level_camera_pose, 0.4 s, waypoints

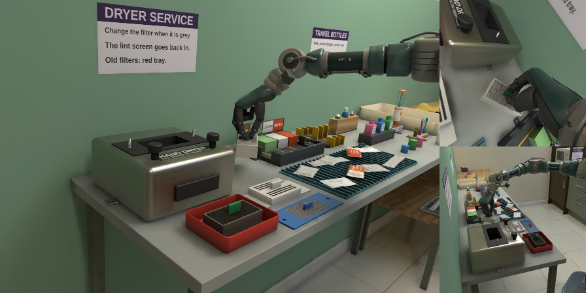R 96 264 976, 1 100 0, -99 1 12, 1, tips 15 37 124, 24 53 126, 7 53 125, -10 40 60, -21 40 55. Base. Camera 372, 2 30 95, 100 -8 0
R524566494501600500401501512001t500500500i500500500m500500500r500500500l500500500 B500500500

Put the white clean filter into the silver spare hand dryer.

R524543493501600500400501505000t502518494i498490496m499493496r500501497l500501497
